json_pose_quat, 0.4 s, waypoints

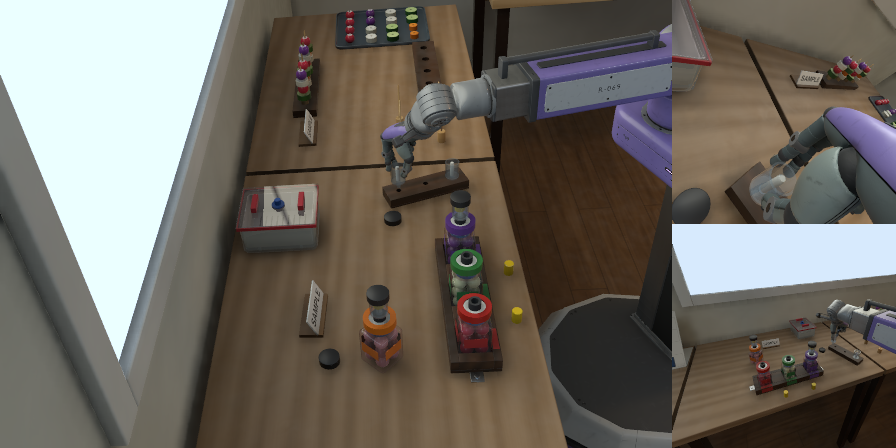R 616 -193 101, 0 0 -100, 26 -96 0, 24, tips 15 27 122, 24 66 123, 6 67 123, -8 29 66, -17 31 57. Base. Camera 1130 1054 1071, -21 -74 -64, -93 34 -9
{"arm": {"position": [0.616, -0.193, 0.101], "rotation": [0.000, -0.991, -0.133, 0.001], "gripper": 0.024, "thumb": [0.015, 0.027, 0.122], "index": [0.024, 0.066, 0.123], "middle": [0.006, 0.067, 0.123], "ring": [-0.008, 0.029, 0.066], "little": [-0.017, 0.031, 0.057]}, "base": [0.000, 0.000, 0.000]}

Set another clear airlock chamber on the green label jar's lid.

{"arm": {"position": [0.646, -0.107, 0.143], "gripper": 0.010, "thumb": [0.017, 0.045, 0.116], "index": [0.023, 0.055, 0.121], "middle": [0.006, 0.057, 0.120], "ring": [-0.008, 0.029, 0.063], "little": [-0.016, 0.031, 0.057]}}
